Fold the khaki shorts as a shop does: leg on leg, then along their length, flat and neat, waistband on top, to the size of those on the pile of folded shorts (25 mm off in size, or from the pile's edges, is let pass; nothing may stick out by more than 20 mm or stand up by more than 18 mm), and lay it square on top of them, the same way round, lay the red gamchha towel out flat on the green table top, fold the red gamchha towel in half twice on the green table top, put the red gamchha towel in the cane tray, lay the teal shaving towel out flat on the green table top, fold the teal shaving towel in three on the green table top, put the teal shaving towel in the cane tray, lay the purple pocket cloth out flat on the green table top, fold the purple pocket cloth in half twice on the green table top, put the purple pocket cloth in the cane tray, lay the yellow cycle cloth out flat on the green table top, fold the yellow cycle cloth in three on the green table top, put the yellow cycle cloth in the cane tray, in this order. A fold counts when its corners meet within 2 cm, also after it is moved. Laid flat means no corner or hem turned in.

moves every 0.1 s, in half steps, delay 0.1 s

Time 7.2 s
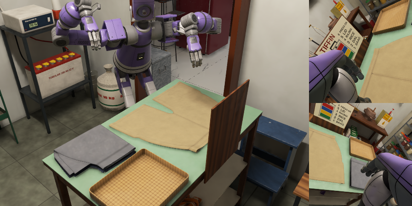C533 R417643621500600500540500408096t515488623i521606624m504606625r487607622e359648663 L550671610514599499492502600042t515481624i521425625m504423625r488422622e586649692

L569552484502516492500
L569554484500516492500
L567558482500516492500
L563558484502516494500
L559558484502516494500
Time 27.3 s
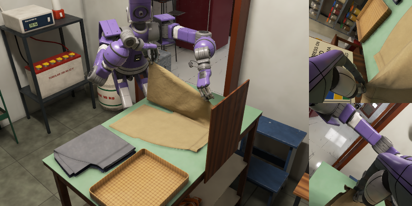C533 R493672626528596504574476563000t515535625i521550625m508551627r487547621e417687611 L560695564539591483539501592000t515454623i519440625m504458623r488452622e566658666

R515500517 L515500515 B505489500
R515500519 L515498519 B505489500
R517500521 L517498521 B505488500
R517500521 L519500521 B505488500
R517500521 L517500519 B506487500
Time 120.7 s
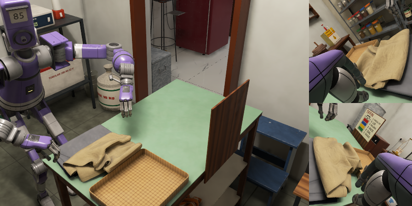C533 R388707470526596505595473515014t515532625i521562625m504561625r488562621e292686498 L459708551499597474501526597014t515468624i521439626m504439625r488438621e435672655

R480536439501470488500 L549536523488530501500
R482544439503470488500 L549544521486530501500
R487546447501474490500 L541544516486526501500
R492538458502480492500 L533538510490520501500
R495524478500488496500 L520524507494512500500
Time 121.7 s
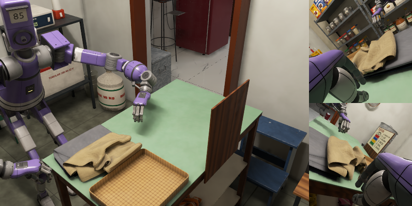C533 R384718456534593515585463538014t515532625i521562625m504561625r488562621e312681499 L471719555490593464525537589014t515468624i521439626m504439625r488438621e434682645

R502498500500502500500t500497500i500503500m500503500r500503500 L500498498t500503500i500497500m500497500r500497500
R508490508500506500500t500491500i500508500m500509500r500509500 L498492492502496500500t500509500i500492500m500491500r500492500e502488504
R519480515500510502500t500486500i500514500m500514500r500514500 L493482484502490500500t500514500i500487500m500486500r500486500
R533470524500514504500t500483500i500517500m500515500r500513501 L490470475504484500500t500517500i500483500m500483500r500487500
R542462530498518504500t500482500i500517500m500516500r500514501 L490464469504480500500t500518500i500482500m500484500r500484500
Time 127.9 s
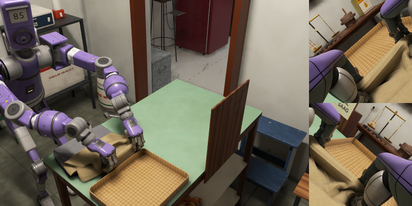C533 R447726482519598492589479459012t515524625i522553626m504550627r487549622e345683519 L470727508511598483446521582006t515470625i522449626m504450626r488452622e427672606

Rt503533489i497483493m501492494 Lt505460482i497523489m501513493
Rt504543482i497477489m501488493 Li496522489
Ri499477489 Lt505460482
Lt505461482
Rt504541482i499477489m504487494 L502502502t505461482i496523488m500514493
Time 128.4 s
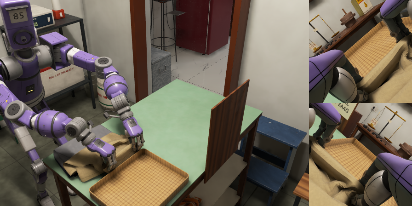C533 R447726482519598492589479459007t516529625i521551626m501550626r487548622e345683519 L470727508511598483446521582004t515468625i522450626m505450627r488453622e427672606

Rt504541482
hold
Rt504542481i498477488m504487493
hold
Lt504461482
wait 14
R498492500 L500492502
R498482500498502498500 L500482504498500500500
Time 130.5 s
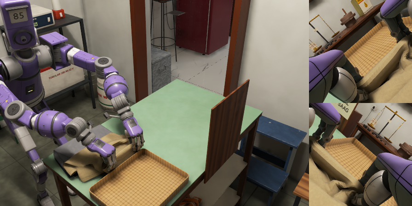C533 R447726482519598492589479459006t516529625i521550626m502550626r487548622e345683518 L470727508511598483446521582004t515468625i522449626m506450627r488453622e427672606

R496470502498502496500e485492481 L498470504496498498500
R496462504498502496500 L498464504
R496456502498502496500 L498456506496498496500
R496456502498500496500 L498454506
R494456502498500494500 L496458506496500498500
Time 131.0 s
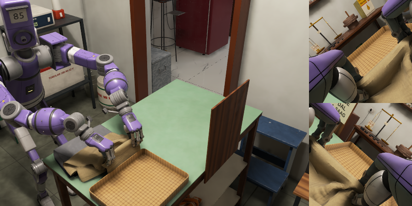C533 R446718482521597489588476458006t516529625i521550626m502550626r487548622e341681514 L470718509513597480446524580004t515468625i522449626m506449627r488453622e430668611

R494456502 L498456504496500496500
R496464502500502496500 L498466504
R498472502 L498474504498498498500e504482508
R498484500 L500486502
hold
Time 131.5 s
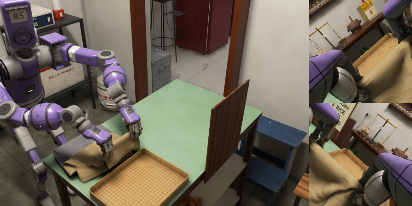C533 R445710483524596488587473458006t516529625i521550626m502550626r487548622e339680512 L469710510516596478446527579004t515468625i522449626m506449627r488453622e431664613

hold
hold
hold
R496488502498500498500 L498488504498500500500
R492476504498502496500 L494476508498500498500
R488460509498502494500 L491462511496498496500
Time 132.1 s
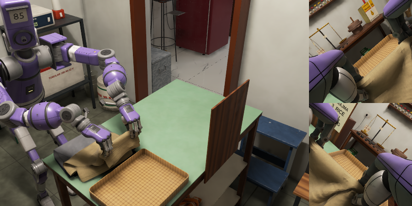C533 R445707484525596487586472458006t516529625i521550626m502550626r487548622e338679511 L468708510516596477446528579004t515468625i522449626m506449627r488453622e431663614

R485450509498502494500 L489452513494498496500
R485444511498502492500 L489446515494498496500
R485446511498502492500e479484483 L489446517494498496500
R483446511498502492500 L487448517494496496500
R483444511496502494500 L487446517494496496500m499515492
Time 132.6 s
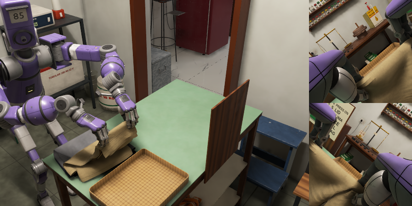C533 R441694487531594485584465457006t516529625i521551626m502550626r487548622e333677507 L465695513520594472445534576004t515468625i523449626m506449627r488453622e433658621

R483448511496504494500 L487448515494498494500
R483446511498504492500 L489448515494498494500e503474522
R483446509498502492500 L487448515496498496500
R483444509498502494500 L487446517496496496500i496524488
R483444511496502494500 L487446517494496496500
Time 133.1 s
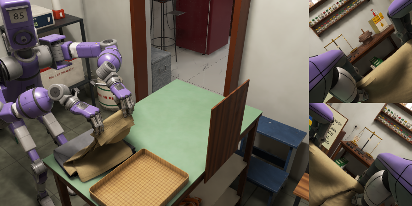C533 R437681490536591481581460457006t516529625i521551626m502550626r487548622e330674505 L461681517524591468445540573004t515468625i522449626m502450627r488453622e434653626

R483446513496504492500e487480491 L487448517494498496500
R481444511496502492500 L487446517494498494500
R481446511496502492500 L487446517494498494500
R481446511496502492500 L487446517494498494500
R481444513495502490500 L487448517492498494500
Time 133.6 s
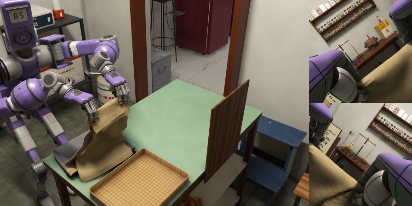C533 R433668493541588477577453457006t516529625i521551626m502550627r487548622e327670503 L457668520529588463446547570004t515468625i521449626m502450627r488453622e434649630

R481444513496502492500 L485448517492498494500e497476518
R481446511498502492500 L485446517494498494500e497476516
R481444511498502492500 L487446517494498494500e497478514
R483442511495502490500 L487446517494498494500
R485446511496502492500 L489448517494498496500
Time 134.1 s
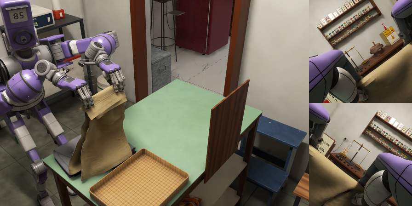C533 R429655496547584473573446458006t516529625i521551626m502550627r487548622e326665502 L453655524534584458448554566004t515468625i521449626m502450627r488453622e434643634

R485444509496502492500 L489446515494498496500
R485444509496502492500e498470498 L491444513494498494500
R487442509496502492500 L491444513494498494500
R487442509496500492500 L491446513494500494500
R488442507496500492500 L493446512494500494500e494478508
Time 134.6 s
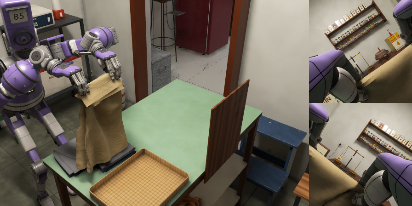C533 R427641499551580469569440459006t516529625i521551626m502550627r487548622e326659502 L450641526538580454449560562004t514468625i521449626m502450627r488453622e433640635

R488442507496500492500 L493444510494500494500e492474508
R488440507496500492500 L493442510494500494500
R488444505498500492500 L495444510494500496500
R490442505498500492500 L494446508494498496500
R492454502498502494500 L496454506496498496500
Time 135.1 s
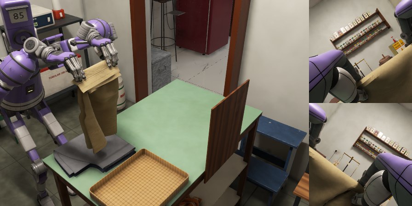C533 R425627501556576467566435461006t516529625i521551626m502550627r487548622e327653503 L448628528541576450452565559004t514468625i521449626m502450627r488453622e431634636

R492464502498502494500 L498464506496500496500
R496478500498500496500 L500480504
L502492504
R498496498
hold
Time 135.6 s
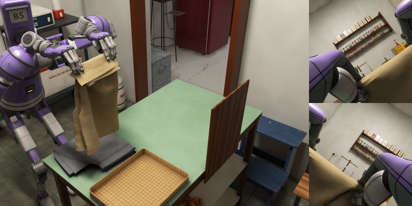C533 R424623501557575466564433462006t516529625i521551626m502550627r487548622e327651503 L448623528542575448453567558004t514468625i521449626m502449627r488453622e430633636

hold
hold
B500501500
B499504500
B497507501
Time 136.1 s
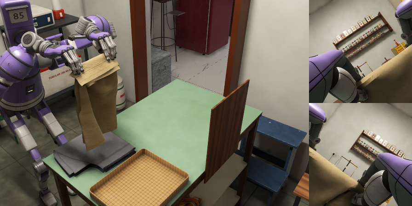C533 R424623501558574466564433462006t516529625i521551626m502550627r487548622e327651504 L448623528542575448453567558004t514468625i521449626m502449627r488453622e431633637

B495511501
B494515501
B493519501
B492523502
B490526502
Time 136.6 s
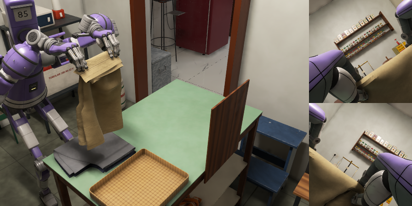C533 R428623510558575466564433462006t516529625i521551626m502550627r487548622e331651512 L452623537542575449452567558004t514468625i521449626m502449627r488453622e434633645

B489528502
B488531502
B487533503
B486536503
B485537503
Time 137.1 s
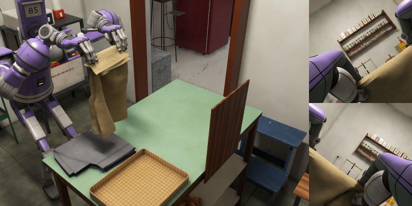C533 R436623527558575467565433463006t516529625i521551626m502550627r487548622e339651528 L459623555543575449452567557004t514468625i521449626m502449627r488453622e440633663

B485539503
B485540503
B484540503
B484541503
B484540503
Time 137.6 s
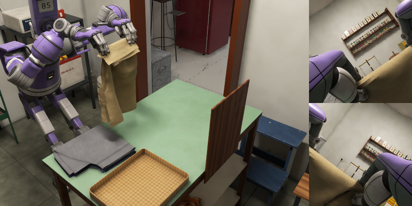C533 R445623550558575468565433464006t516529625i521551626m502550627r487548622e348651549 L468623577543575449451567556004t514468625i521449626m502449627r488453622e448633685

B485540503
B485539503
B485538503
B485536503
B487534503
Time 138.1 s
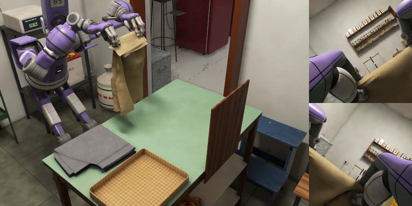C533 R454623571559574468565433464006t516529625i521551626m502550627r487548622e357651569 L477623599544575450451567556004t514468625i521449626m502449627r488453622e455633706

B488532502
B489530502
B489527502
B491524502
B492520501
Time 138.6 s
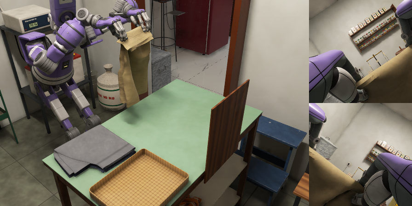C533 R460623587559574468566433465006t516529625i521551626m502550627r487548622e363651584 L483623615544575450450567555004t514468625i521449626m502449627r488453622e461633722

B494516501
B495512501
B497509501
B498505501
hold
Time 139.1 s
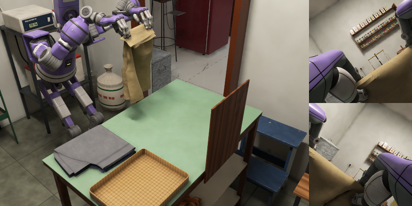C533 R463623593559574469566433465006t516529625i521551626m502550627r487548622e366651591 L485623622544575450450567555004t514468625i521449626m502449627r488453622e463633728

hold
hold
hold
hold
hold
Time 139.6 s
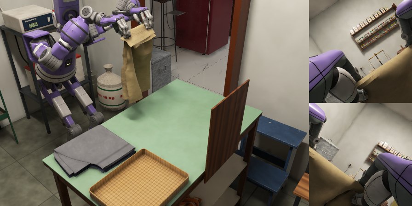C533 R463623593559574469566433465006t516529625i521551626m502550627r487548622e366651590 L485623621544575450450567555004t514468625i521449626m502449627r488453622e463633728

hold
R500500500500500500500 L500500500
R498500502 L498500502
R488502505 L490502505
R477504509 L481504511500502500500
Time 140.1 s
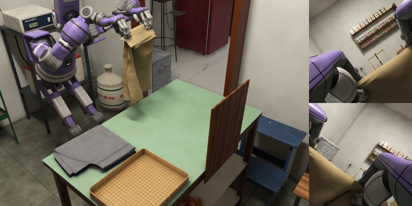C533 R462623594559575469566434465006t516529625i521551626m502550627r487548622e365652590 L485624622544575450450567555004t514468625i521449626m502449627r488453622e463633728

R463510514500502498500 L469510516
R455516517500504498500 L461516520500504500500
R451522519500504500500 L459522520
R453524519500504500500 L463524520500502500500
R457526519500504500500 L465528520500502500500
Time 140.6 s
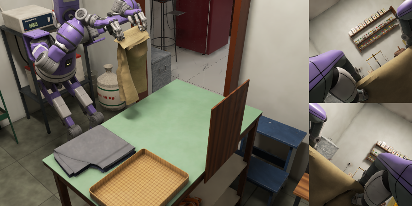C533 R452628598559574467565433464006t516529625i521551626m502550627r487548622e360655587 L475628626544574449452567556004t514468625i521449626m502449627r488453622e464635733

R461526516500504500500 L469528522500504500500e501508524
R465528516 L473530522e501508524
R469530516500504500500 L477530521500502500500e501508524
R473536516 L479536519
R475538516e479516491 L481538521
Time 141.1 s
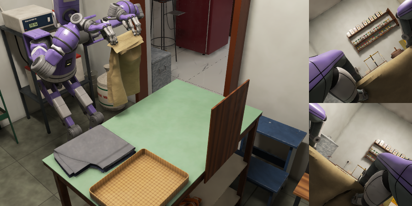C533 R444636603558574465564433462006t516529625i521551626m502550627r487548622e356660585 L468636631543574448453567557004t514467625i521449626m502449627r488453622e464637738

R477542515 L481544521
R477546515 L481548521
R479550513 L485552519
R481552511 L487552517
R486548507 L491550513
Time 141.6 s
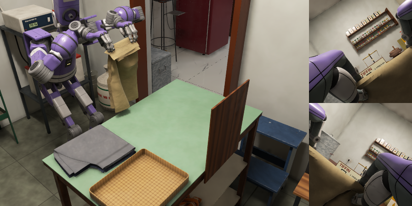C533 R439648607558574465564433462006t516529625i521551626m502550627r487548622e352667584 L463648635542574448453567557004t514467625i521449626m502449627r488453622e466643741

R490548503 L494550508
R498546498 L502548502e504520506
R504544492 L510546497e502516504
R513544483e482522497 L519544489
R521542477 L527544482
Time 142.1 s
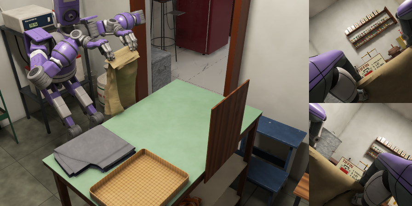C533 R439661607558574466564433462006t516529625i521551626m502550627r487548622e348674583 L463660634542574448453567557004t514467625i521449626m502449627r488453622e467648741

R526540472 L531542478
R528542472 L533544478
R526538472 L533538478
R526534472 L533536478
R526534472 L533536478
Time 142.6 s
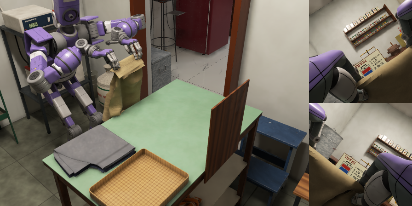C533 R447671601557574466564433462006t516529625i521551626m502550627r487548622e347680584 L470670628542574448453567558004t514467625i521449626m502449627r488453622e468654738

R528534470 L533536478500500500500
R528534470 L535534476
R528530470 L535532476
R530530470e502508504 L537532476e503512486
R532530468 L537532476e501510484
